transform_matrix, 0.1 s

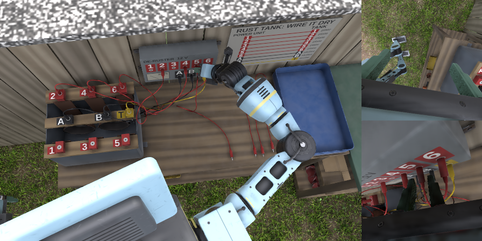R 584 -476 1032, 63 21 -75, -32 -81 -50, 22. L 356 317 1101, 0 -1 -100, 93 -36 0, 110. Base. Camera 123 -150 2075, 28 -15 -95, -45 -89 1
right matrix: 0.707 -0.321 0.631 0.584 -0.553 -0.806 0.209 -0.476 0.442 -0.497 -0.747 1.032; gripper: 0.022
left matrix: 0.364 0.932 0.001 0.356 0.932 -0.364 -0.007 0.317 -0.006 0.004 -1.000 1.101; gripper: 0.110
base: 0.000 0.000 0.000

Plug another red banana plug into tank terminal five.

right matrix: 0.695 -0.410 0.590 0.564 -0.608 -0.773 0.179 -0.478 0.383 -0.483 -0.787 1.050
left matrix: 0.363 0.932 0.001 0.356 0.932 -0.363 -0.007 0.317 -0.006 0.004 -1.000 1.101
